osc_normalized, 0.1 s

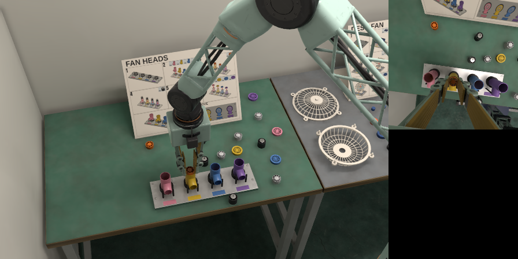R 584 -518 910, 0 0 -100, -100 0 0, 28. Base. Camera 758 382 2144, -14 -64 -75, -98 22 -1

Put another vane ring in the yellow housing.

[0.000, 0.000, 0.000, 0.000, 0.000, 0.000, 0.74, 0.000, 0.000, 0.000]
